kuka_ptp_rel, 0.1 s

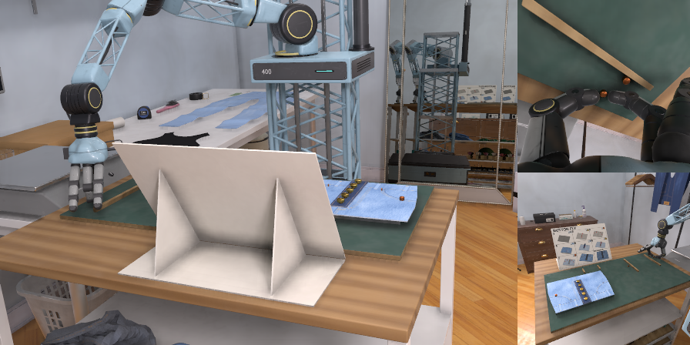R joints 48 70 42 79 -50 45 -26, 811 -300 17, 11 6 -99, 84 52 13, 13, tips 0 -19 157, 30 125 157, 0 17 160, -30 124 157. Torso joints 581. Base. Camera 1952 777 520, -86 -43 -29, -43 90 -7

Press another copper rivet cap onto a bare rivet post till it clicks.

GRIP(13.2)
